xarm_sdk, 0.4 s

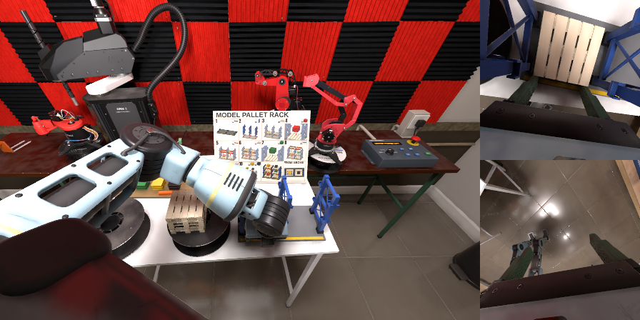R 338 -409 313, 0 -1 -100, 0 -100 1, 110. L 479 113 28, 23 12 -97, 47 -88 0, 82. Base. Head 27 40. Camera 175 38 603, 68 35 -64, 45 -89 0
right.set_servo_cartesian([338.0, -409.0, 312.8, 179.6, -0.1, 0.0])
right.set_gripper_position(850)
left.set_servo_cartesian([478.8, 112.9, 27.9, 180.0, -15.2, 28.1])
left.set_gripper_position(636)
base.move(0.0, 0.0, 0.0)
head.move(26.9, 40.0)

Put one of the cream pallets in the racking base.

right.set_servo_cartesian([338.0, -409.0, 312.7, 179.6, 0.0, 0.0])
left.set_servo_cartesian([457.7, 107.8, 48.6, 180.0, -15.2, 27.6])
left.set_gripper_position(850)
base.move(0.2, 0.1, 0.0)
